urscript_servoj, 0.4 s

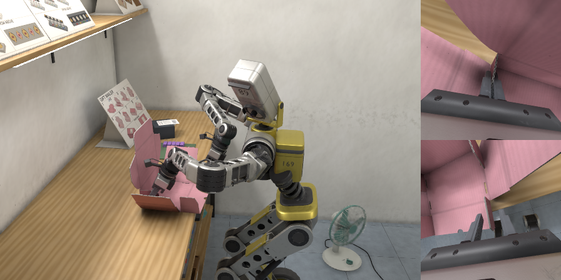R joints 113 8 -95 135 -102 81 133, 278 32 54, 43 17 -88, -1 -98 -19, 36. L joints 123 66 -122 129 -113 69 72, 444 266 46, 53 6 -85, 9 -100 -1, 2. Torso joints 230. Base. Camera -35 1635 863, 16 -91 -37, -98 -18 0
servoj([1.9656, 0.1419, -1.6597, 2.3551, -1.7868, 1.4089, 2.3189]) # right
rq_move(172) # right
servoj([2.1390, 1.1530, -2.1360, 2.2563, -1.9657, 1.1996, 1.2639]) # left
rq_move(250) # left
set_torso([0.230])
set_base([0.000, 0.000, 0.0000])

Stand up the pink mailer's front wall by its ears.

servoj([1.9629, 0.1460, -1.6583, 2.3472, -1.7779, 1.4062, 2.3066]) # right
rq_move(255) # right
servoj([2.1339, 1.1508, -2.1401, 2.2532, -1.9722, 1.1967, 1.2647]) # left
rq_move(254) # left
set_base([0.000, 0.000, 0.0003])
